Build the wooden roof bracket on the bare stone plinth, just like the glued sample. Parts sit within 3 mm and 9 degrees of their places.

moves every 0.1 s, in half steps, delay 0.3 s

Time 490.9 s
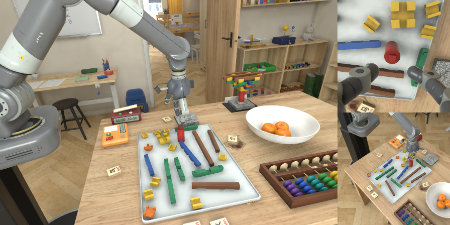C527 R502598442499600503473497596042t500466676i530622660m500531678r470624658e429474404

R499538498502506499500
R501548497
R500550500500502500500
R500550500500502500500
R500548500
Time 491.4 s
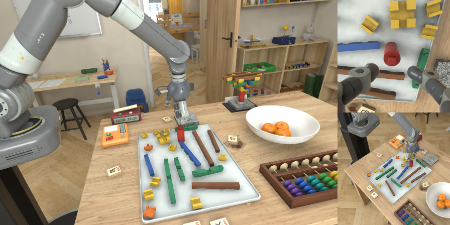C527 R502602442499600504475496597042t500466676i530622660m500531678r470624658e431475404

R500538500
R498526501
R497512499
hold
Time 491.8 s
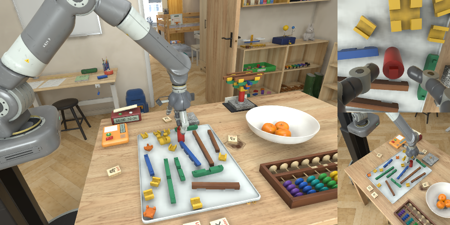C527 R502613442499600504476496597042t500466676i530622660m500531678r470624658e436480405

R502500499
Rt500504500i500503497m500495500r500501499
Rt500510500
Rm500495500
